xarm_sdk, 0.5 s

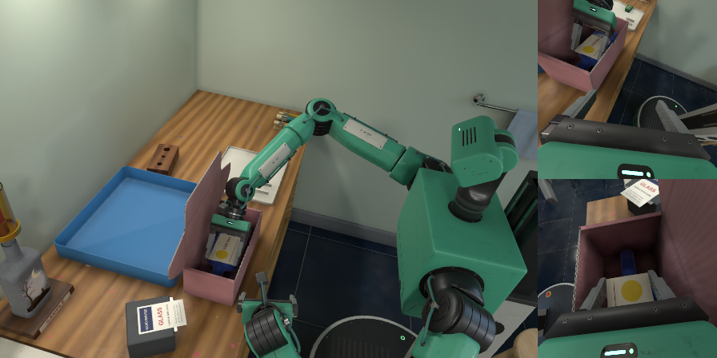R 639 57 72, 3 69 -72, 100 -4 1, 75. L 479 208 143, 9 -80 -60, -98 -16 7, 110. Base. Camera 452 813 995, 9 -78 -62, -97 -20 11
right.set_servo_cartesian([639.2, 57.2, 71.7, 179.2, -43.5, 88.3])
right.set_gripper_position(577)
left.set_servo_cartesian([478.6, 207.8, 142.7, 173.1, -52.8, -75.1])
left.set_gripper_position(850)
base.move(0.0, 0.0, 0.0)

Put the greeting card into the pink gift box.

right.set_servo_cartesian([639.5, 55.5, 71.6, 179.3, -43.6, 88.2])
right.set_gripper_position(693)
left.set_servo_cartesian([478.7, 207.6, 142.8, 173.2, -52.7, -75.2])
